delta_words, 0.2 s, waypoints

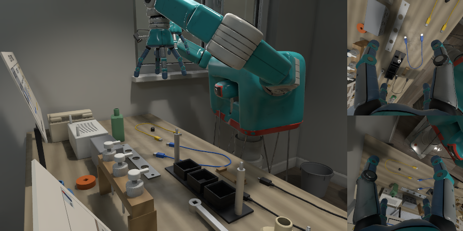R -6 8 1073, 0 100 0, 21 0 -98, 126, tips 0 -73 123, 72 0 123, 0 72 123, -72 0 123. L -40 66 731, 0 100 0, -20 0 98, 126, tips 0 73 123, 73 0 123, 0 -73 123, -73 0 123. Base. Camera 351, 0 27 96, 100 1 0

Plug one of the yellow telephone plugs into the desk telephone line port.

R left 3 down 13 near 9 cw 7 close 13t500512500i488500500m500488500r512500500 L right 0 B497500498
